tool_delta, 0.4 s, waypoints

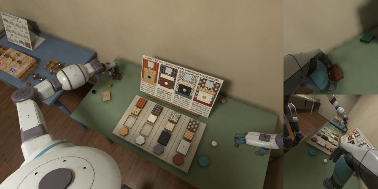R 412 941 236, 0 100 -1, -83 1 55, 70, tips 22 12 153, 34 103 155, 9 103 154. L -358 1080 880, 0 100 1, -35 0 -94, 52, tips 21 -21 153, 33 -93 155, 8 -93 154. Base. Camera 1143, -11 84 53, 99 13 0

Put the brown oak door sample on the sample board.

R500500500500500500501t500500500i500501500m500500500 L551545468500500526485t502470493i499516497m500515496 B500500500
